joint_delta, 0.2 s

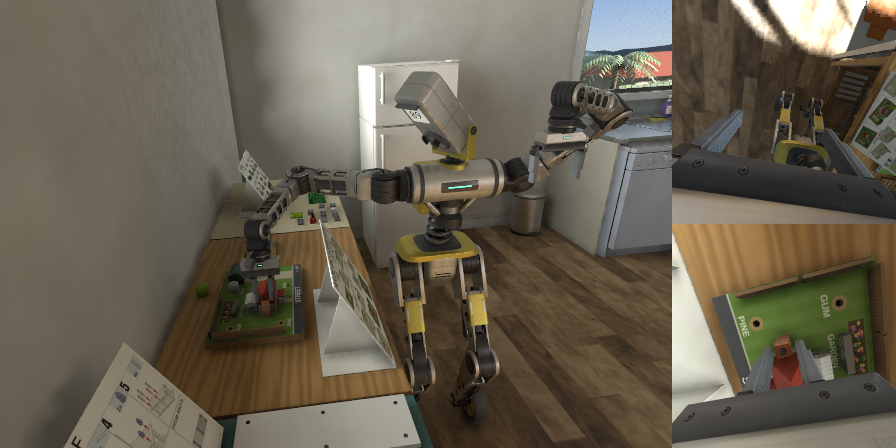R joints 87 121 -100 96 -85 67 -26, 192 -628 874, 18 0 -98, -2 -100 0, 32. L joints 155 46 -110 110 141 -103 62, 289 181 1208, 0 0 -100, 0 -100 0, 110. Torso joints 387. Base. Camera 1254 -495 1540, -92 8 -39, 11 99 -5

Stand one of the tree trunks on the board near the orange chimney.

R483516559488510554506500 L501499501498501498500500 T498 B500500500
